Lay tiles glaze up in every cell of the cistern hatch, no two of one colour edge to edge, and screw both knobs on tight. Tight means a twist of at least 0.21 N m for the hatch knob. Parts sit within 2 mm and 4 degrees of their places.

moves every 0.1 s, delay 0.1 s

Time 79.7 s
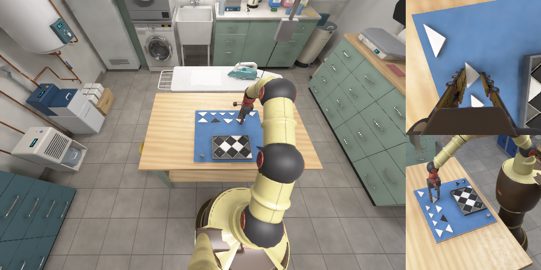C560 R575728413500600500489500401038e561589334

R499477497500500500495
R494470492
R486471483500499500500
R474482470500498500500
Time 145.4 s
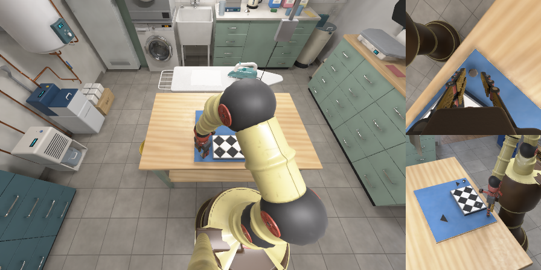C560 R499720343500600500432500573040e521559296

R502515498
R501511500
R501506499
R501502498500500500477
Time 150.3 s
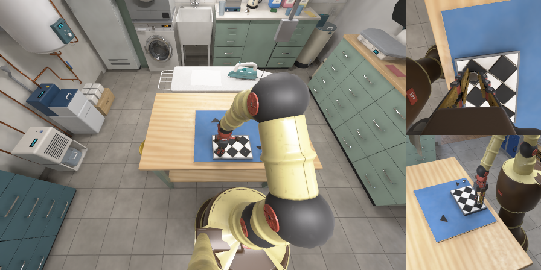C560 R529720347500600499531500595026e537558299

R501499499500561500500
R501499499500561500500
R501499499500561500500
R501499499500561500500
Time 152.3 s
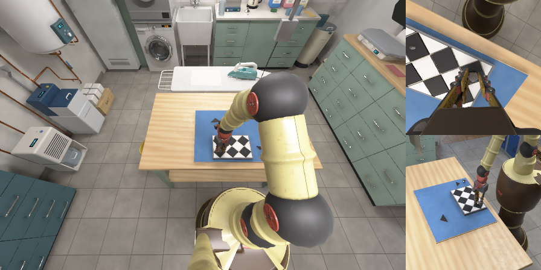C560 R528720347500600500410500456026e536558299

hold
R501499499500500500515
R501499499500500500510
hold
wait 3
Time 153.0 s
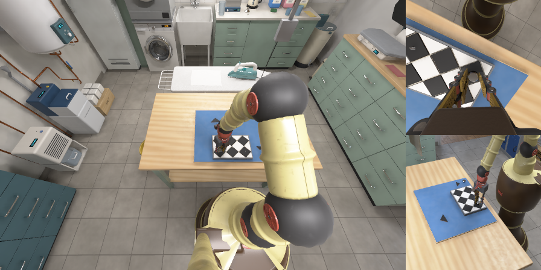C560 R528720347500600500410500456036e536558299

R501498499500496500500
R501498499500476500500
R501498499500454500500
R501498499500442500500
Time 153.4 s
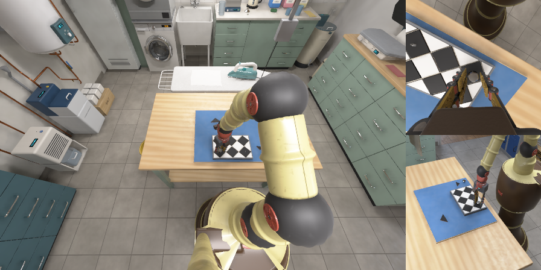C560 R528720347501600500422500437036e536558299

R501499499500439500500
R501499499500439500500
R501499498500439500500
R501498498500439500500
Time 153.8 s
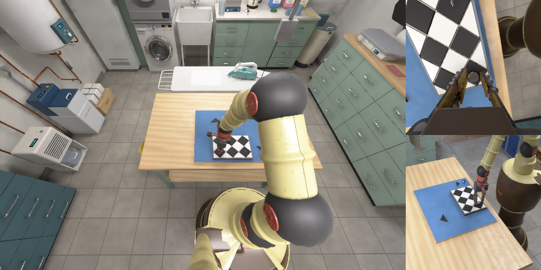C560 R528720347501600500498500400036e536558299

R502498499500439500500
R502498499499439500500
R501499499499439500500
R501499499500439500500
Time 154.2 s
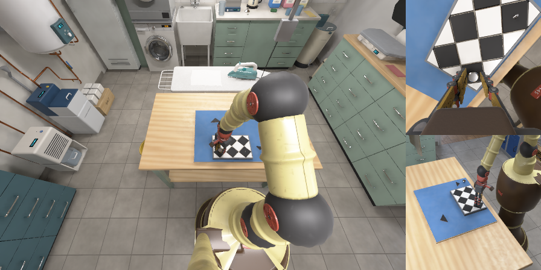C560 R529720347501600499575499434036e536558299

R501499499500439501500
R501498499500439500500
R501498499500439500500
R501498499500439500500
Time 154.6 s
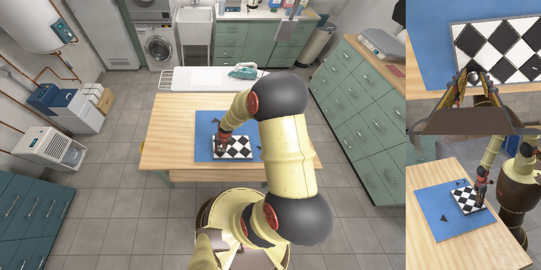C560 R528720347501600500599500516036e536557299

R501499499500439500500
R501499499500439500500
R501499499500439500500
R501498500500440500500
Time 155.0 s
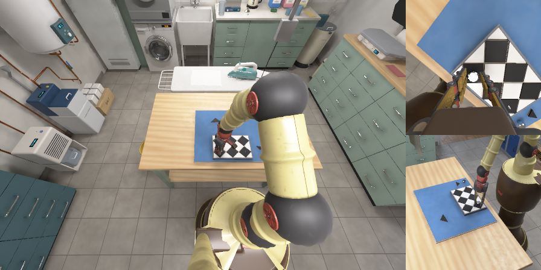C560 R528720347500600499551500586036e536557299

R501498500500440500500
R501498499500439500500
R501499499500439501500
R501498499500439501500
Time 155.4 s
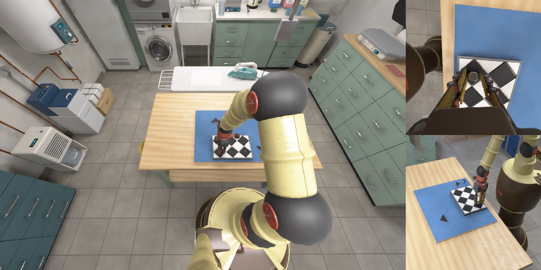C560 R528720347501600499467501594036e536557299

R501498499500439500500
R501498499501439500500
R500499499501443500481
R501499499500463500500
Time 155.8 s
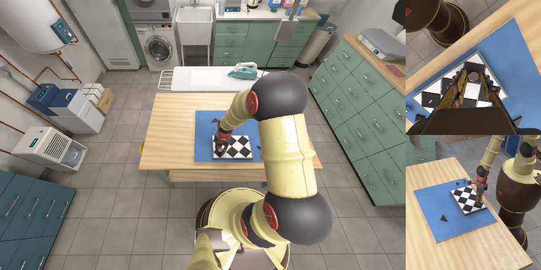C560 R528720347500600500406500535036e536557299

hold
hold
hold
hold
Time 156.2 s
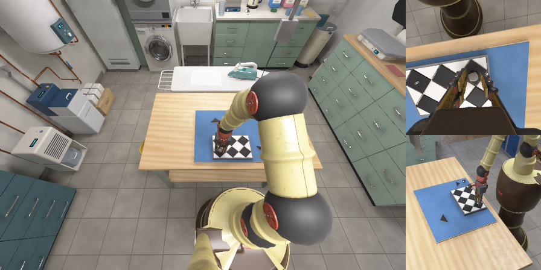C560 R529720347501600499401501514030e536558299

hold
hold
hold
hold
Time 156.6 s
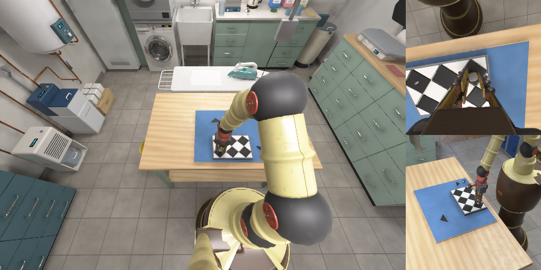C560 R529720347500600499401501514026e537558299

R501498499500504500500
R501498499500524500500
R501498499500546500500
R501498498500558500500
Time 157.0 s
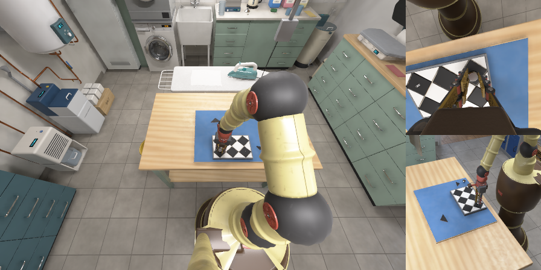C560 R528720347500600499407501536026e536558299

R501498498500561500500
R501498498500561500500
R501498499500561500500
R501498499500561500500
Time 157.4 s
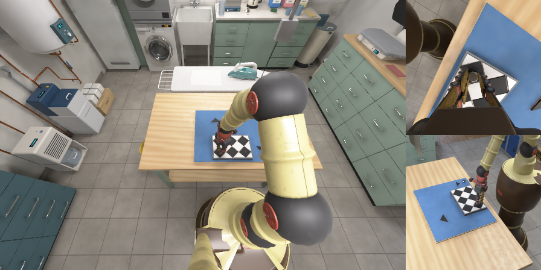C560 R528720347500600499467501594026e536558299

R501498499500561500500
R501498499500561500500
R501498499500561500500
R501498499501561500500
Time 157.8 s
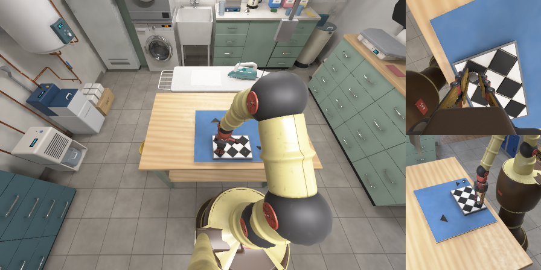C560 R529720347500600499551501586026e536558299

R501498499500561500500
R501498499500561500500
R501498499500561500500
R501498499500561500500
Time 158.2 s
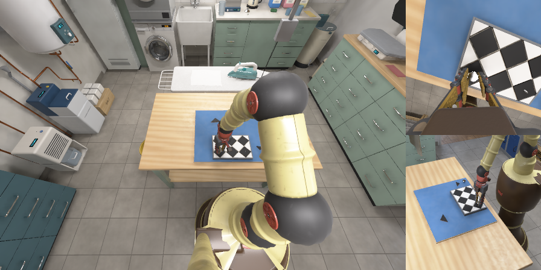C560 R529720347500600499599500516026e537558299

R501498499500561500500
R501498499500561500500
R501498499500561500500
R501498499500561500500
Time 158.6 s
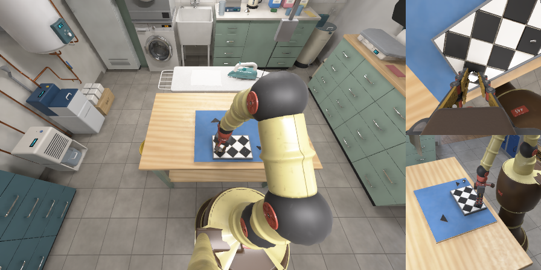C560 R528720347500600499575500434026e537558299

R501498499500561500500
R501498499500561500500
R501498499500561499500
R501498499500561500500
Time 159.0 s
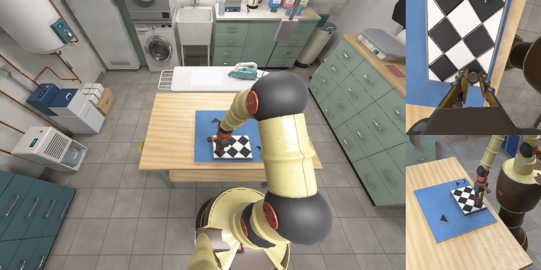C560 R528720347500600500498500400026e536557299

R501498499500561500500
R502498499500561500500
R502498499500557500500
R501498499500537500500
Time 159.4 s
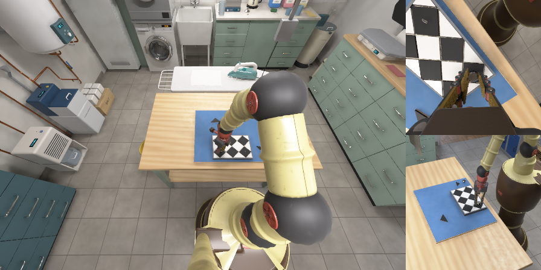C560 R528720347500600500422500437026e537557299

hold
R501498499500502500500
hold
R501498499500500500515
R501498499500500500510
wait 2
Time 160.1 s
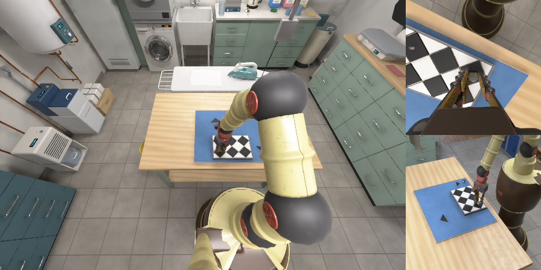C560 R528720347500600500410500456026e536558299

hold
hold
hold
hold
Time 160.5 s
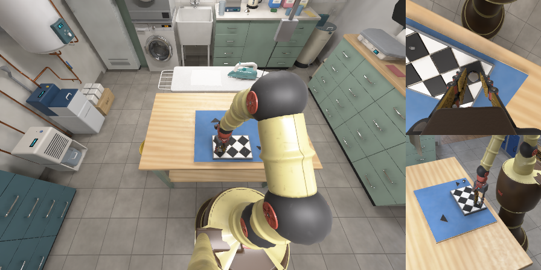C560 R528720347500600500410500456036e536557299

R501498499500496500500
R501498499500476500500
R501498499500454500500
R501499498500442500500
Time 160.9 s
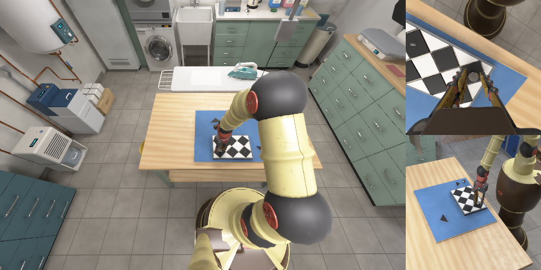C560 R528720347500600500422500437036e536557299

R501499498500439500500
R501499498500439500500
R501498499500439500500
R501498499500439500500
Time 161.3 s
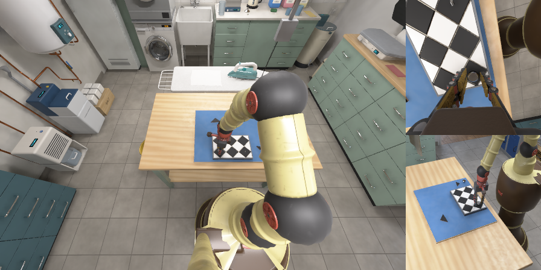C560 R528720347501600500498500400036e536557299

R501498499500439500500
R502499499500439500500
R502499499500439500500
R501499499500439500500
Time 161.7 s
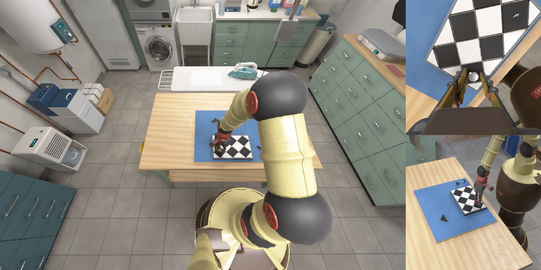C560 R528720347501600500575500434036e536557299

R501498499500439500500
R501498499500439500500
R501498499500439500500
R501499499500439500500
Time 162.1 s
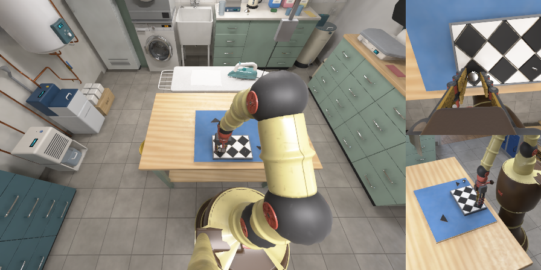C560 R528720347500600500599500516036e536557299

R501499499500439500500
R501498499500439500500
R501498500500439500500
R501498500500440500500
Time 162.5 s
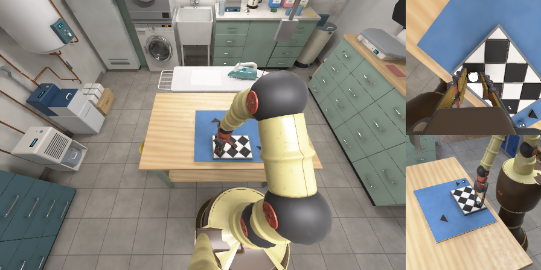C560 R528720347500600500551500586036e536557299

R501499499500440500500
R501499499500439500500
R501499499500439500500
R501498499501439500500
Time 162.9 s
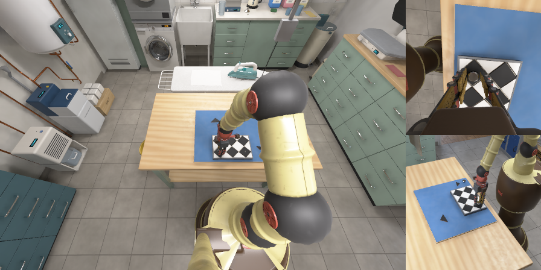C560 R529720347500600499467501594036e536558300

R501498499501439500500
R501498499500439500500
R500498499500443500481
R500499499500463500500
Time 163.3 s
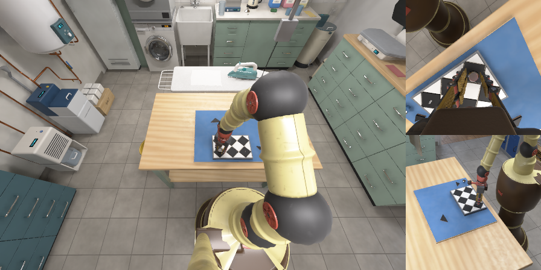C560 R528720347501600500406501535036e536557300

R501499499
hold
hold
hold
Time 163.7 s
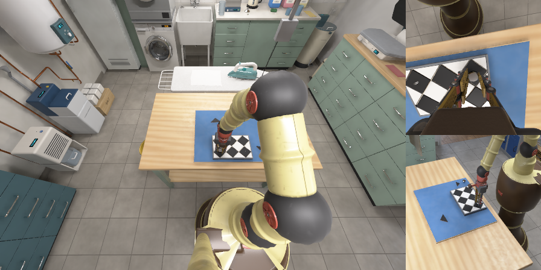C560 R528720347501600500401501514027e536557300

hold
hold
R501498499500504500500
R501498499500524500500
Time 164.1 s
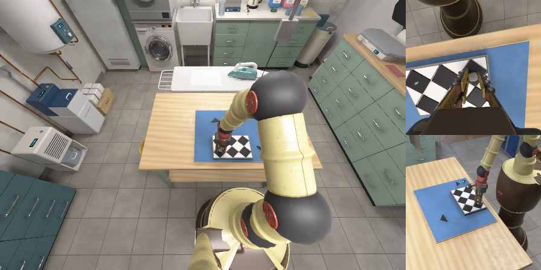C560 R528720347501600500401501514026e536557300

R501498499500546500500
R501498499500558501500
R501498499500561500500
R501498499500561500500
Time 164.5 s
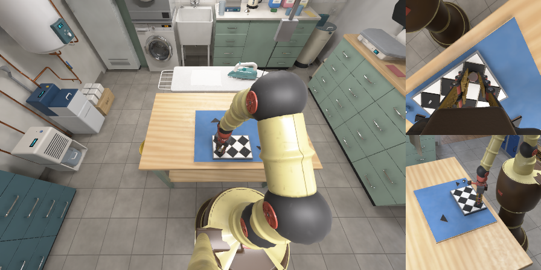C560 R528720347500600499430501571026e536558300

R501498499500561500500
R501498499500561500500
R501498499500561500500
R501498499501561500500
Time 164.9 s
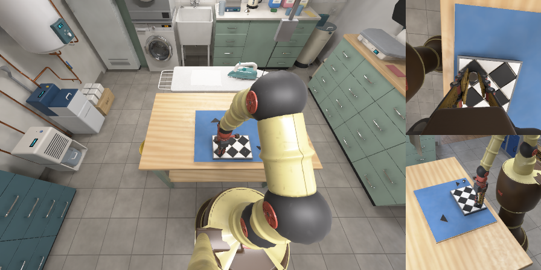C560 R528720347500600499510501600026e536558300

R501498499501561500500
R501498499500561500500
R501498499500561500500
R501498499501561500500
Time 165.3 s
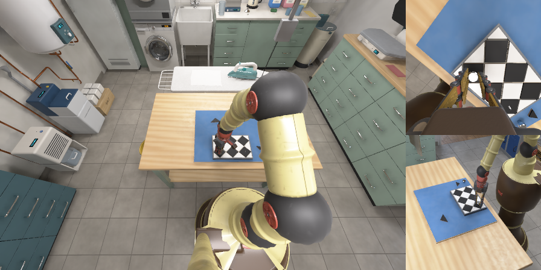C560 R529720347500600499583500556026e536558300

R501498499501561500500
R501498499500561500500
R501498499500561500500
R501498499500561500500
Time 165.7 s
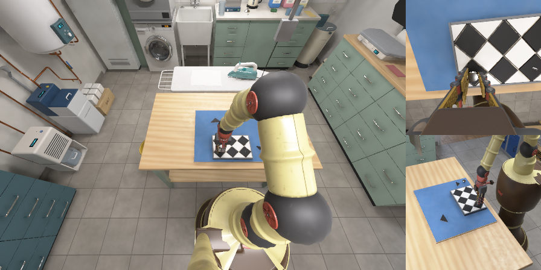C560 R529721347500600499596500472026e536558300

R501498499500561500500
R501498499500561500500
R501498499500561500500
R501498499500561500500
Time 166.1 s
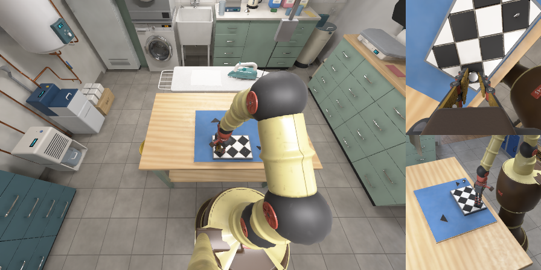C560 R528721347500600499540499409026e537558300

R501498499500561500500
R501498499500561500500
R501498499500561500500
R501498499500561500500
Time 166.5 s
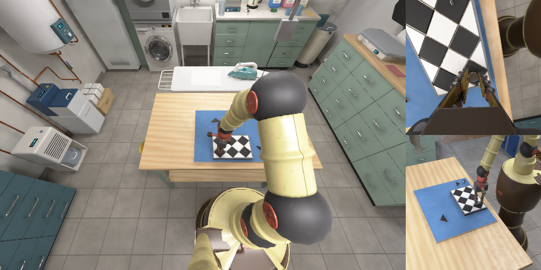C560 R528721347500600500456500410026e537558300

R501498499500557500500
R501498499500537500500
hold
hold
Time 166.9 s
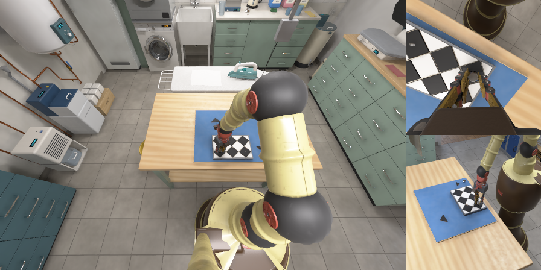C560 R528721347500600500410500456026e536558300

R501498499500500500500
hold
hold
R501498499500500500515
R501498499500500500510
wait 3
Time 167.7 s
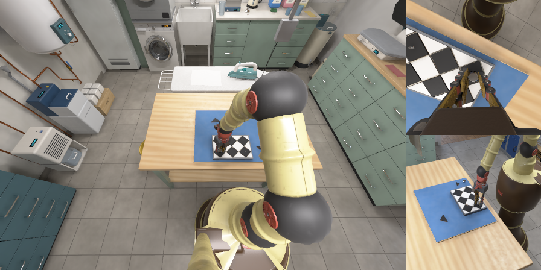C560 R528721347500600500410500456032e536558300

hold
R501498499500496500500
R501498499500476500500
R501498499500454500500
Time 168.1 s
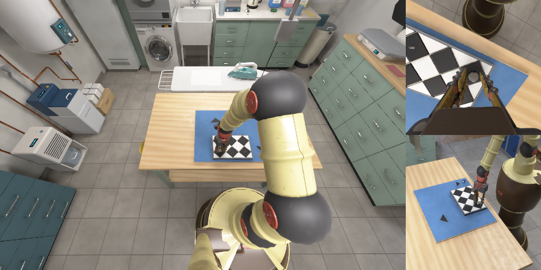C560 R528720347500600500413500451036e536558300

R501499498500442500500
R501499498500439500500
R501499499500439500500
R501498499500439500500
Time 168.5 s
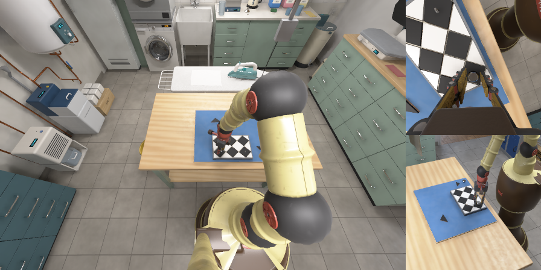C560 R528721347500600500476500403036e536558300

R501498499500439500500
R501498499500439500500
R502499499500439500500
R502499499500439500500
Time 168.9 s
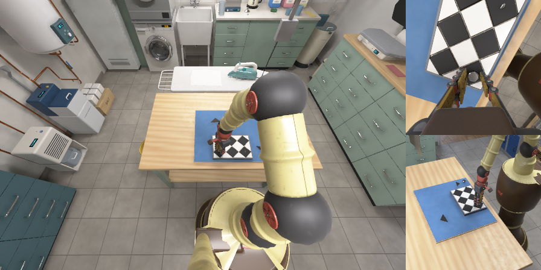C560 R528720347501600500559500420036e536557300

R501499499500439500500
R501498499500439500500
R501498499500439500500
R501498499500439500500
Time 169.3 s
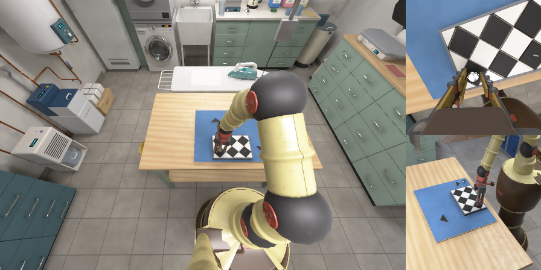C560 R528720347500600500600500494036e536557299

R501499499500439500500
R501499499500439500500
R501498499500439500500
R501498499500439500500
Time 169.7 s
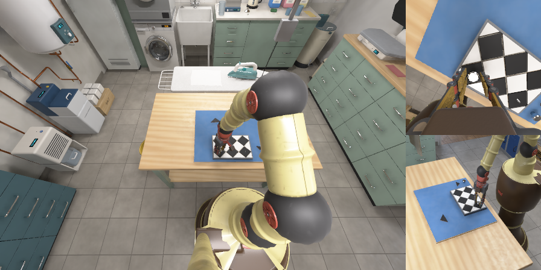C560 R528721347500600500568500573036e536557300

R501498499500440500500
R501499499500440500500
R501499500500439500500
R501499500500439500500
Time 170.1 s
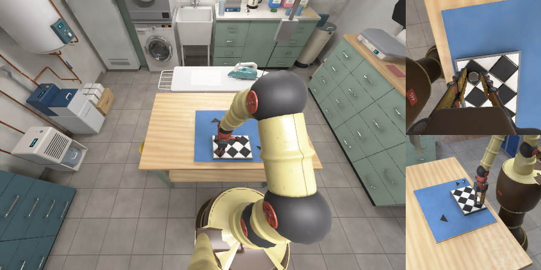C560 R528720347500600499488501599036e536558300

R501498499501439500500
R501498499501439500500
R501498498500439500500
R500498499500443500481
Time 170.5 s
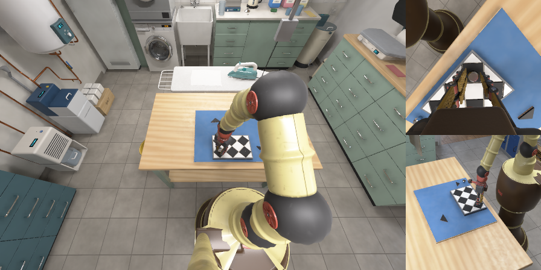C560 R529720347500600500416500554036e536558300

R500499499500463500500
R501499499
hold
hold
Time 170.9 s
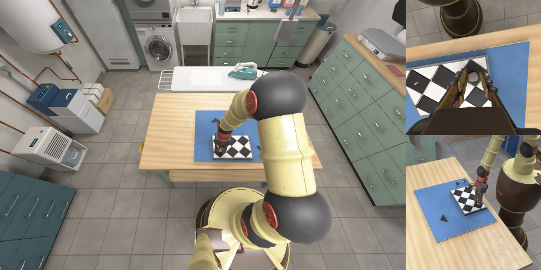C560 R528721347501600500401501514029e536558300

R501498499
hold
hold
R501498499500504500500
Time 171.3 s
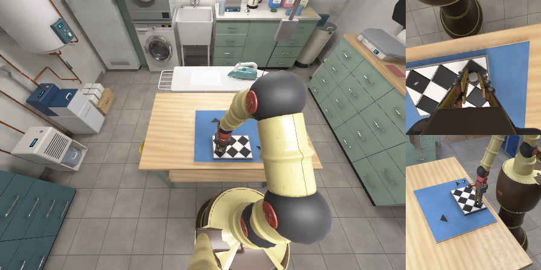C560 R528721347501600500401501514026e536558300

R501498499500524500500
R501498499500546501500
R501498499500558501500
R501498499500561500500
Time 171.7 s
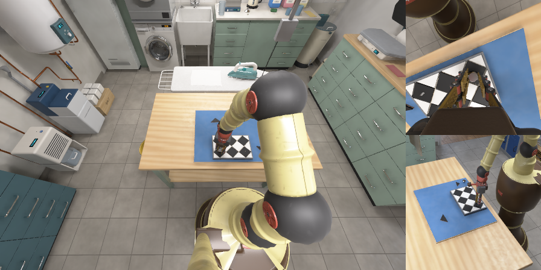C560 R528721347500600500416500555025e536558300

R501498499500561500500
R501498499500561500500
R501498499500561500500
R501498499500561500500
